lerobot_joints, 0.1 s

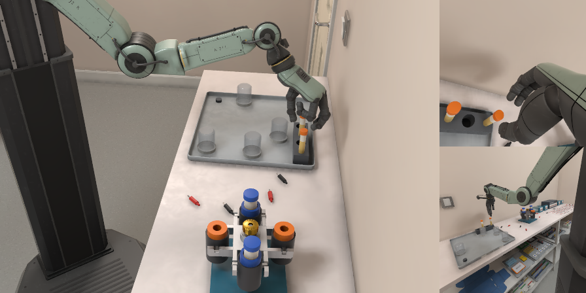R joints -58 34 71 -19 -74 30, 497 582 162, 0 -1 -100, 89 47 0, 45, tips 20 24 149, 31 87 150, 9 88 150, -13 48 80. Torso joints 816. Base. Camera 1317 -233 883, -68 44 -58, 54 84 0
{"j1.pos": -58.0, "j2.pos": 34.3, "j3.pos": 71.3, "j4.pos": -18.7, "j5.pos": -73.6, "j6.pos": 30.3, "grip.pos": 39, "thumb_x.pos": 20.0, "thumb_y.pos": 23.8, "thumb_z.pos": 148.8, "index_x.pos": 30.7, "index_y.pos": 87.3, "index_z.pos": 149.7, "middle_x.pos": 8.5, "middle_y.pos": 87.9, "middle_z.pos": 149.7, "ring_x.pos": -13.3, "ring_y.pos": 48.5, "ring_z.pos": 79.5, "t1.pos": 816.5, "forward.pos": 0.0, "left.pos": 0.0, "turn_left.pos": 0.0}

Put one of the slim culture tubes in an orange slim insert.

{"j1.pos": -58.4, "j2.pos": 34.6, "j3.pos": 70.5, "j4.pos": -18.3, "j5.pos": -72.8, "j6.pos": 30.5, "grip.pos": 39, "thumb_x.pos": 20.0, "thumb_y.pos": 23.9, "thumb_z.pos": 148.8, "index_x.pos": 30.7, "index_y.pos": 87.1, "index_z.pos": 149.7, "middle_x.pos": 8.5, "middle_y.pos": 87.9, "middle_z.pos": 149.6, "ring_x.pos": -13.3, "ring_y.pos": 48.0, "ring_z.pos": 78.8, "t1.pos": 816.5, "forward.pos": 0.0, "left.pos": 0.0, "turn_left.pos": 0.0}
